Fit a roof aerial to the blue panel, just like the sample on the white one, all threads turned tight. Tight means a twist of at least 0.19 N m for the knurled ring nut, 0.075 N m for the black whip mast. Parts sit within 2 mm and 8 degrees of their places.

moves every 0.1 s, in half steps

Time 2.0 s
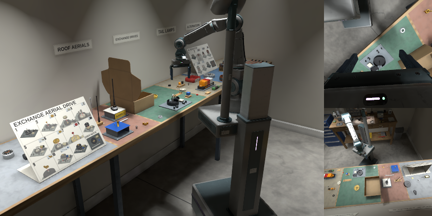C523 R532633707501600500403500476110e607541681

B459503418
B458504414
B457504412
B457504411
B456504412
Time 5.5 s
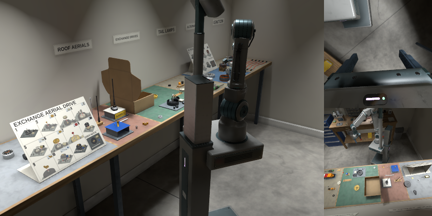C523 R613633670500600499467500594110e595541591

B477500538
B472499550
B467499561
R498498500 B461498567
B456497574
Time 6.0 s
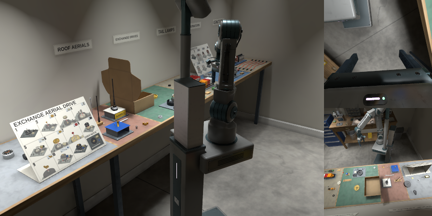C523 R584633668500600499454500589110e579541588

R496498499 B452496581
R498500499 B449495584
B446494586
B443493588
B440493590
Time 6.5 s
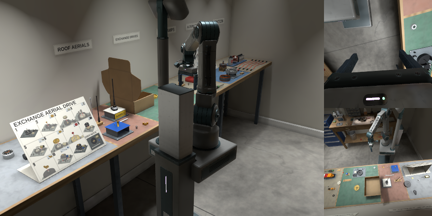C523 R532633655500600499430501572110e551541577

B438493590
B437492589
B437492589
B437492587
B438493583
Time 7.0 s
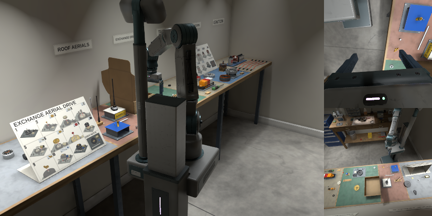C523 R484633626500600499412501548110e523541554

B438493581
B440493579
B442494577
B446494572
B449495566
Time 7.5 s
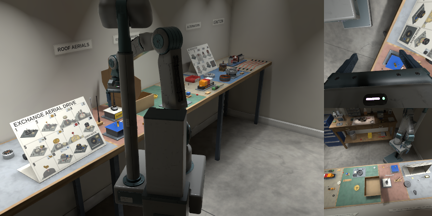C523 R444633577501600500402501518110e505541525

B453495562
B457496554
B461496548
B466497539
R502500501 B471498531
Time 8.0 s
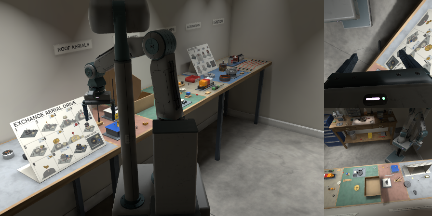C523 R427633541501600500400501496110e497541501

B477498522
B482498515
R501500504 B488499510
B494499503
B500499502
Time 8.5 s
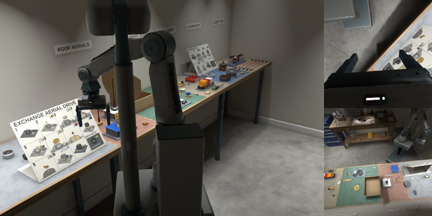C523 R425633530501600500400501491110e497541492

B506499510
B513499524
R500500500 B520500540
R498500500 B526500556
R498500499 B531501569
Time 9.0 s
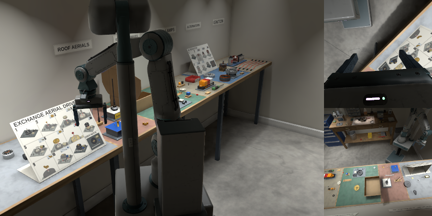C523 R421633533500600500401500486110e495541499

B536503580
B541504588
B545505591
R500500500 B548505592
B550506595
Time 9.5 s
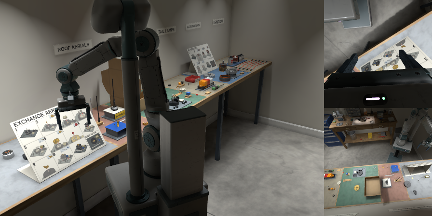C523 R402633527501600500409500458110e484541515

B550506594
B550506592
B548506587
B546506582
B543506574
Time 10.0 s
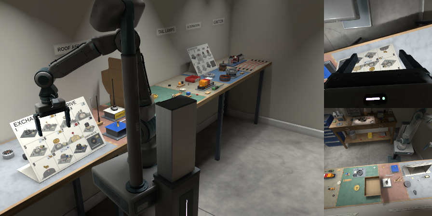C523 R384633516501600500427501432110e466541529

R500500500 B539505564
B534504553
B528504542
B521503532
B514503521
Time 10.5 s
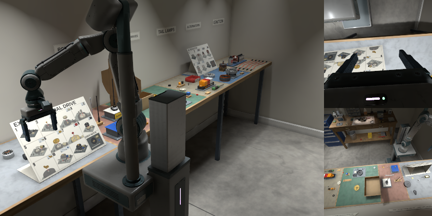C523 R375633509501600500439501421110e452541536

B508503510
R500500502
hold
hold
hold
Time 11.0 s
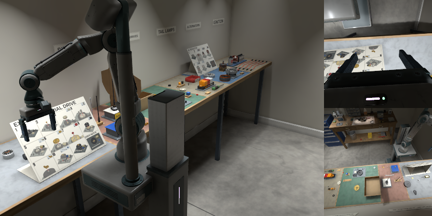C523 R374633509501600500440501420110e450541537

hold
B501500499
B508500496
B519500490
B526500486
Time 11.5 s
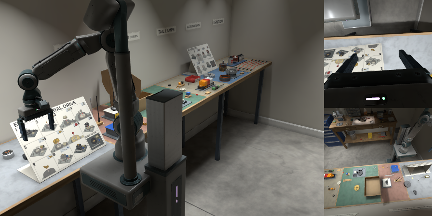C523 R370633511500600500441500420110e447541539

B521499482
hold
hold
hold
hold
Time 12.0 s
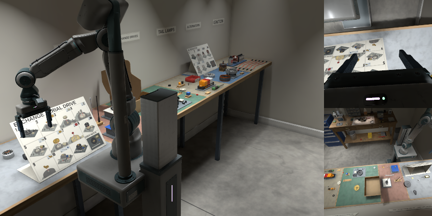C523 R367633517501600500438500422110e443541543

hold
hold
hold
hold
hold
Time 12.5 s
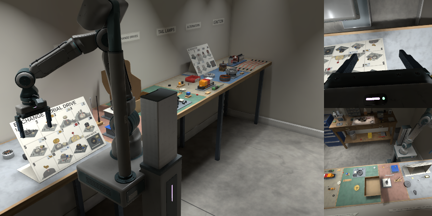C523 R367633516501600500438501421110e443541543

R513504522498506499460 B500500500
R529510545495514495460
R546514571492520492460
R553518586491524490460
R557520593489528490460
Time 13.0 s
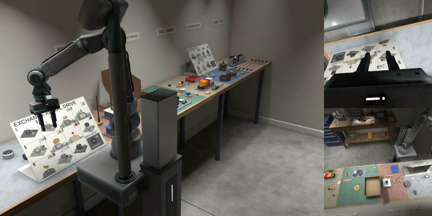C523 R376637532506600494427500432030e451540542

R559520593490528492473
R561520593490528492500
R561520593490528492500
R561522593490530492500
R561522593490530494500
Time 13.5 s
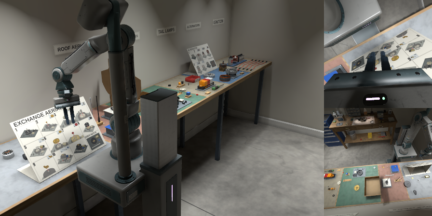C523 R392642555509598481412499453014e458540540

R562524590492530494500
R562524590493530496500
R564526590495530495500
R564526590495530497500
R566528587498530499500
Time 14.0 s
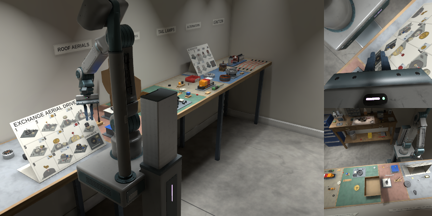C523 R407648576506596473403499476014e457540543

R568530587498530499500
R569530584498530499500
R569530584500532498500
R569532584500532498500
R569532584500532498500
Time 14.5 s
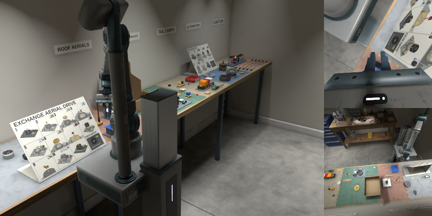C523 R426656599497595470400500507014e451541554

R570532586500532498500
R572530586498530500500
R571530584496530501500
R571530584496530501500
R569528582496532501500
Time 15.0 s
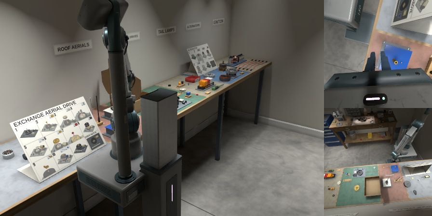C523 R444664621488594468406500534014e446545575

R571526582496530501500
R571526582494530501500
R569526582495530503500
R569526582495532503500
R571524582493532506500
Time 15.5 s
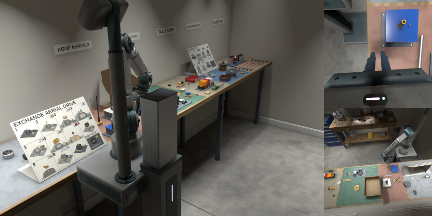C523 R462671642477592468419500559014e449556598

R571524584493532506500
R571524584493530506500
R571524582494530508500
R570524580494532508500
R571526582494534508500
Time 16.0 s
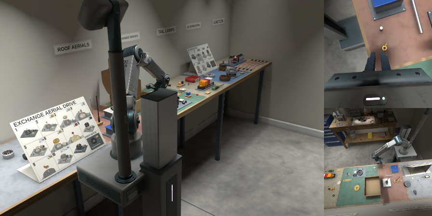C523 R481677663462588470439500579014e461574618

R569528582494534510500
R570530580496532511500
R572532580496532511500
R570532580496534511500
R566532579496532511500
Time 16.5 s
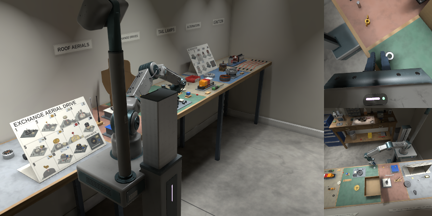C523 R500685684447582480465500594014e481599629

R552526562498526509500
R534520541499518506500
R515508521
R506502507500504500500
hold
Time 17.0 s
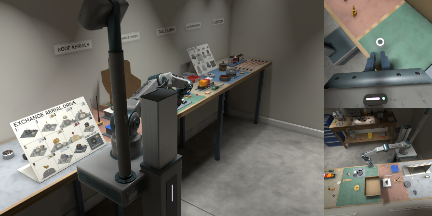C523 R506688691442580485475500597014e493616631

hold
R480504494
R462506488
R449508483
R450512481
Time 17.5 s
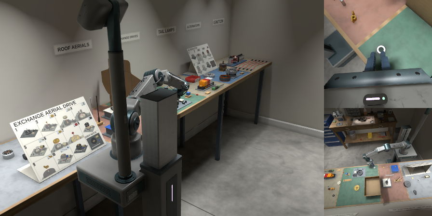C523 R499690689442580485475500597014e487610631

R459516485
R473514492
R487516497
R498516499
R500514500
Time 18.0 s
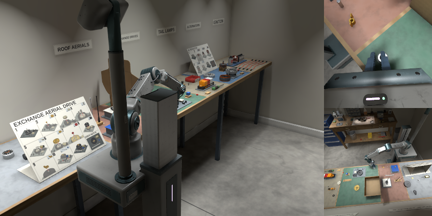C523 R494694687442580485475500597014e483606631

R500508500
hold
R500506500500500500495
hold
R500506498500500500497
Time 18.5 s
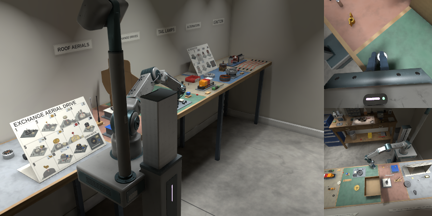C523 R494694687442580485475500597008e483607632

hold
R500506500500500500497
R500504500
R500504500
R500502500
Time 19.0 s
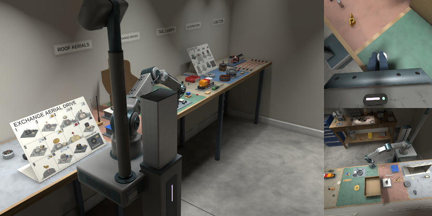C523 R494694687441580485475500597006e484607631

R500500500
R500496502
R500494502500500500504
hold
hold
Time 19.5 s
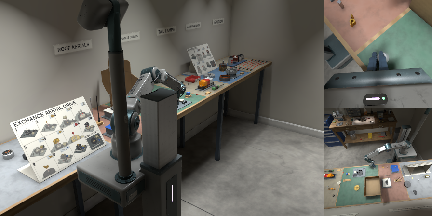C523 R494693687441580485475500597005e483606631

hold
hold
hold
R495474497
R486450493500498500500
R464430478500496500500
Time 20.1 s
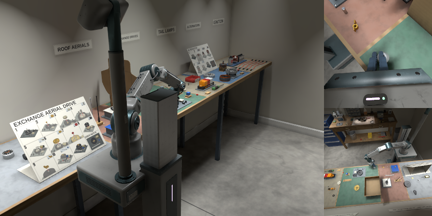C523 R492686686442580485475500597005e482602630

R440430465500494500500
R422436455500490500500
R412448449500488500500
R407458446498490500500
R405460446498490500500
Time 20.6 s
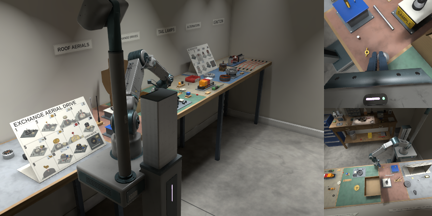C523 R473673676443580481468499595005e468581622

R405462446500488500500
R404466449500488500500
R404468449498488500500
R402468449498488500500
R402470449500488500500
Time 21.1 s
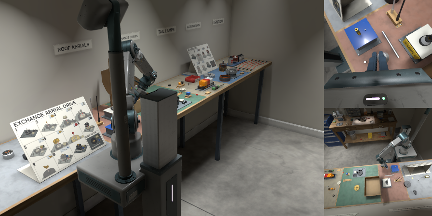C523 R446664661446580474457500590005e455566610

R402470449500488500500
R401470453500488500500
R399472456500488500500
R397474456500488500500
R396474459498488500500
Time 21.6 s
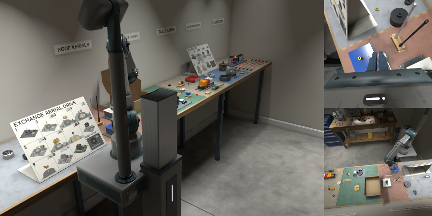C523 R420656649449580469448500585005e445557598

R397476463498490500500
R395476465500490502500
R392480468500488502500
R391484472500488500500
R389490483500490500500
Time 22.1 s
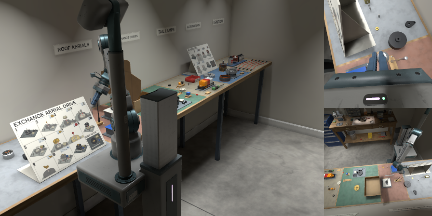C523 R392651641453580463439500579005e436554591

R387494490500490502500
R387504500500492502500
R389514508500492500500
R395526516500494500500
R400536521500494502500
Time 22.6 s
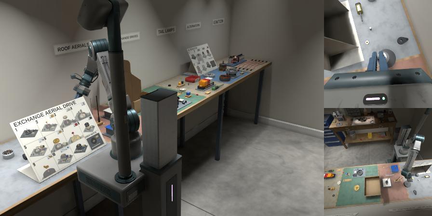C523 R364655642455580460434501575005e424562596

R408552528500496502500
R415564532500496500500
R424576536
R435584538500498502500
R445592538502498501500
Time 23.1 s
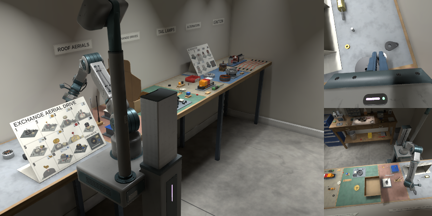C523 R343673651457580458431500572005e410581608

R453592536502498501500
R466576529
R480552519
R492524510500500500500
R499508504
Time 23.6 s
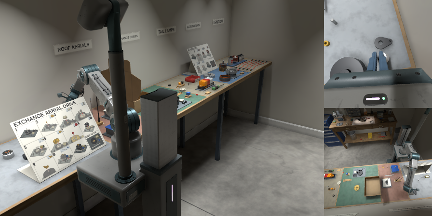C523 R337687656457580458430500572005e404598615

hold
hold
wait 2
R486502485
R472504468e481492480
R463510455e474492475
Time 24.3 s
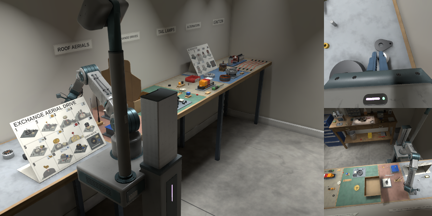C523 R334688653457580458430500572005e402597614

R463512457
R474512469
R483508481
R492504492
R497502497
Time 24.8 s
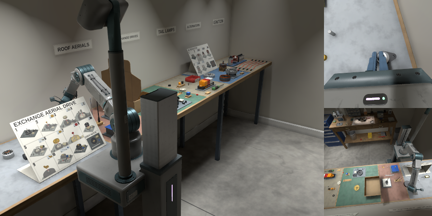C523 R328690646457580458430500572005e398597611

hold
hold
R500502500
R499506502
R499508502
R500506500500500500510
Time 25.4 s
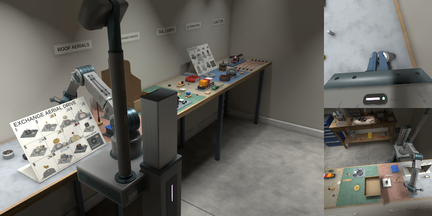C523 R328691646457580458430500572005e398598611

R500504500500500500509
hold
R500500500
R502498500
R501488498503494497500
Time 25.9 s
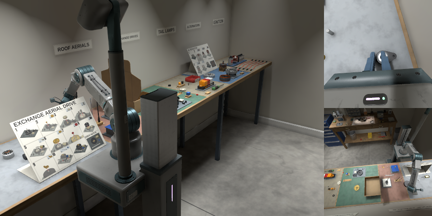C523 R328692646457580458430500572014e398598611

R503478495509484494540
R504480489518466488540
R507492484526450481540
R505500485532442480511
R504500489535442482500
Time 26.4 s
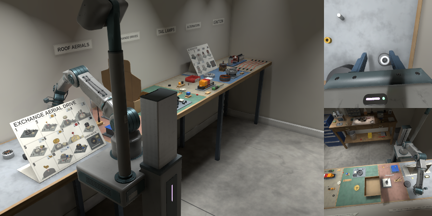C523 R329689643483592464408499540058e392597605

R503500495534440488500
R501502504533438492500
R496504511532438495500
R494506518529436499500
R491506523527434502500
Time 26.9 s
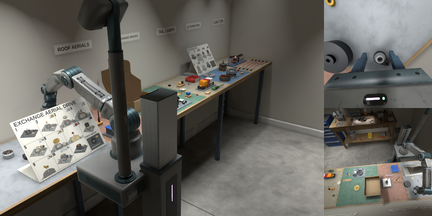C523 R329690646501599488401499485058e385596596

R492506527524436505500
R492504520518450506500
R495504514512468505500
R497502507507484503500
hold
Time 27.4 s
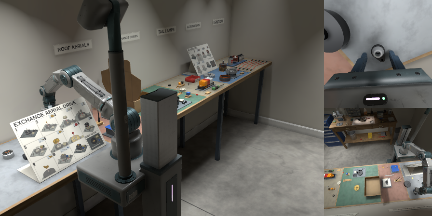C523 R327691650500600500411500454058e385594595

hold
hold
R500510502
R500520502
R500526502
R500524500
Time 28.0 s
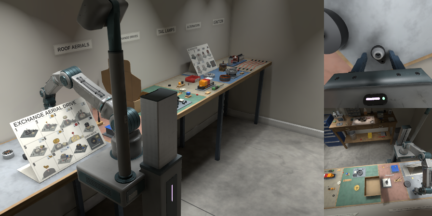C523 R327693650500600500411500454058e385596595

R500520500
R500514500
R500506500
R500502500500498500500
R500500500500498500460
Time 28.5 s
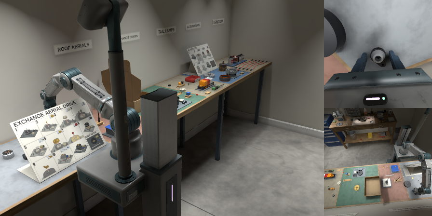C523 R327697650500600500412500453058e384598596

R500500500500500500460
R500500500500500500460
R500500500500500500490
R500500500500500500490
R500500500500500500490
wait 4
R500488500
R502474500
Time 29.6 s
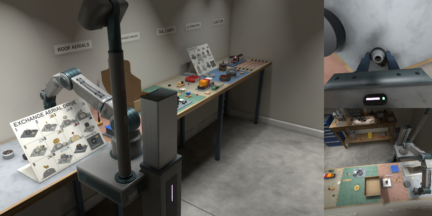C523 R327697650500600500412500453041e384598596

R506456499
R514446497500502500500
R524438496
R536438494
R546442493498502499500
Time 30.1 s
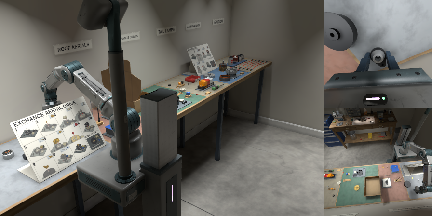C523 R332683649500600501411500454041e389587593

R552446492498504499500
R557450491500504500500
R559452490500504500500
R561456490
R562458492500504498500
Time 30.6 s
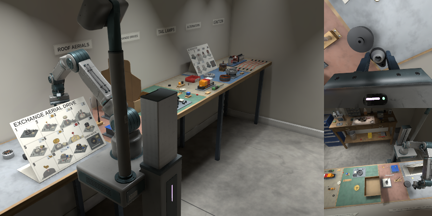C523 R344671647500600500410500456041e399572588

R564460491
R564460491500502500500
R566464491500502500500
R566466491
R568468490500502500500
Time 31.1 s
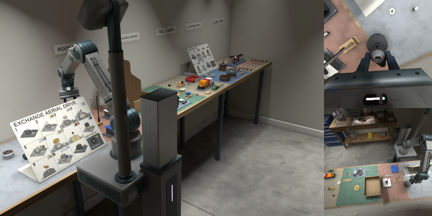C523 R363660644500600500409500458041e411560582

R570472490
R572476491
R572478493
R572482493
R572486493
